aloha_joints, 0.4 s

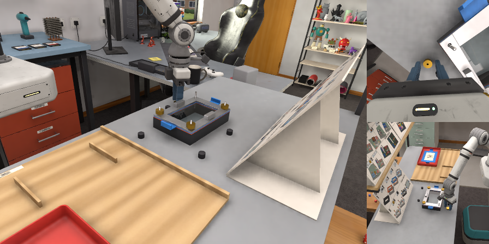R joints -48 50 89 0 41 1, 460 449 24, -1 0 -100, 74 -68 -1, 38. Torso joints 569. Base. Camera 881 -238 369, -44 77 -47, 85 52 6
[-0.842, 0.881, 1.553, 0.008, 0.712, 0.010, 0.35, 0.569, 0.000, 0.000, 0.000]

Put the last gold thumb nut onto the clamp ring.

[-0.843, 0.895, 1.553, 0.008, 0.697, 0.010, 0.35, 0.569, 0.000, 0.000, 0.000]
